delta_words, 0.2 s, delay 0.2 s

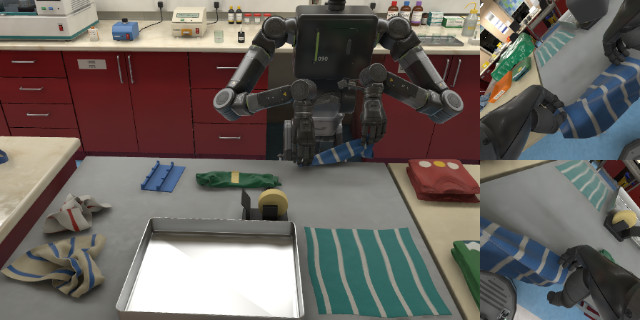R 223 694 1218, -1 96 28, 3 28 -96, 59, tips 15 10 124, 21 84 125, 4 83 125, -13 84 121, -28 86 109. L 426 649 1235, 1 100 0, 10 0 100, 0, tips 20 -48 121, 24 -60 127, 4 -53 124, -13 -49 122, -27 -51 110. Base. Camera 1520, 0 51 86, 100 0 0

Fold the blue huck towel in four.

R left 1 down 2 away 16 tipaway 0 open 1t500500500i500500501m500501500r500500500l500500500 L down 8 away 14 tipaway 0t500474485i495526489m501508496r500500500l500500500 B500500500
